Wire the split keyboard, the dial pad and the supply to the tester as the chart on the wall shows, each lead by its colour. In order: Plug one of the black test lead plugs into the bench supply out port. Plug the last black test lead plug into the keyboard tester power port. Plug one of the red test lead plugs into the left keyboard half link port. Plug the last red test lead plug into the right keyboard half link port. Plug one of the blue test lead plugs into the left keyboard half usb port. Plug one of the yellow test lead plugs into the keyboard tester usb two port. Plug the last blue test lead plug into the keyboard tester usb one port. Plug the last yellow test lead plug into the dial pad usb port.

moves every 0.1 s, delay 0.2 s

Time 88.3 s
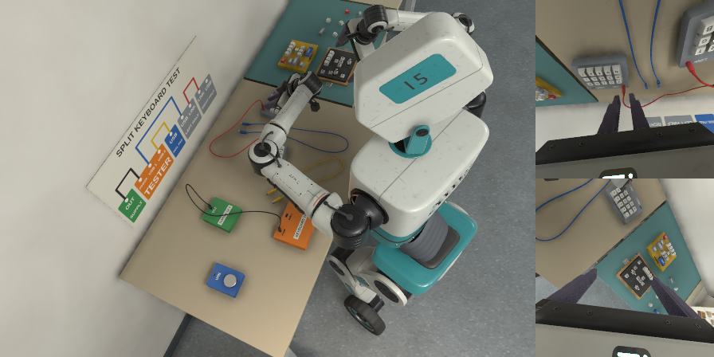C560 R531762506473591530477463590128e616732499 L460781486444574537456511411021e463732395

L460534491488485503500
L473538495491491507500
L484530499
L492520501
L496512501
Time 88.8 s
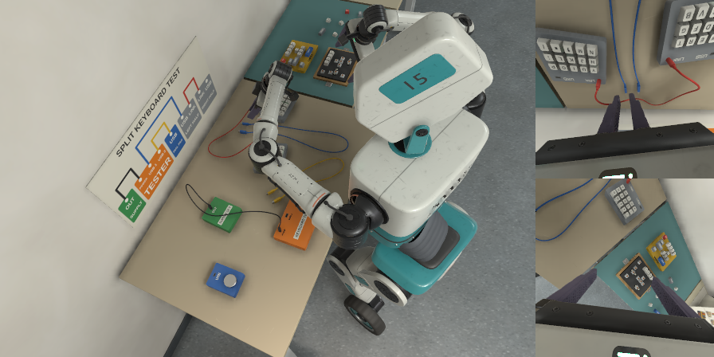C560 R531762506473591530477463590128e616732499 L443788479449585511480501402021e466733398

L498507501
L498504500
hold
hold
hold
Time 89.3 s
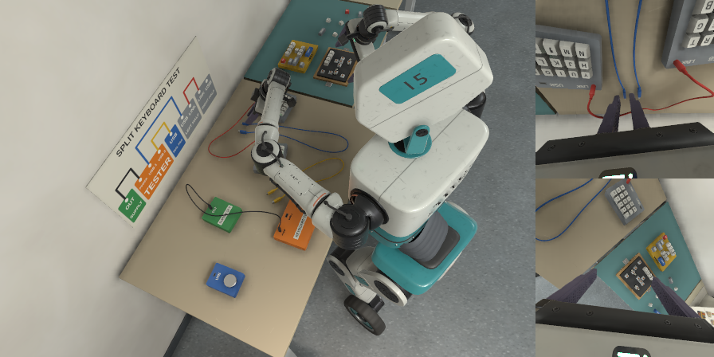C560 R531762506473591530477463590128e616732499 L440795479448585511480500402021e466736398

L498504501
L495507502
L493511503500501500500
L492513503
L493513502500501500500
L496510502
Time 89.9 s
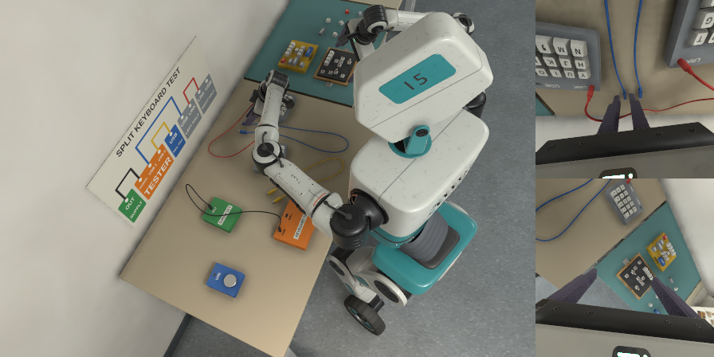C560 R531762506473591530477463590128e616732499 L438798480448585511480500402021e467737398

L498507501
L499505500
hold
hold
L499502500500500500479
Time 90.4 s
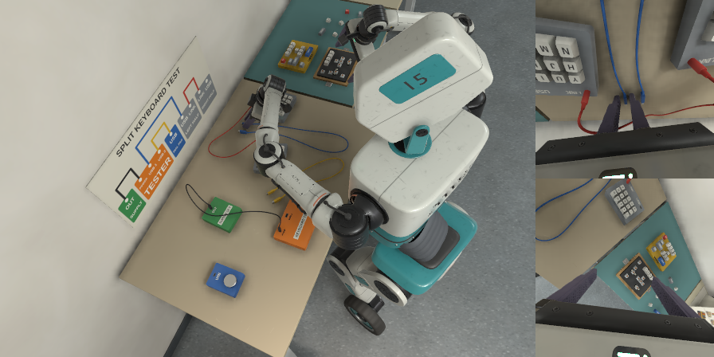C560 R531762506473591530477463590128e616732499 L436802481448585511479500402021e467739398

hold
hold
hold
hold
hold
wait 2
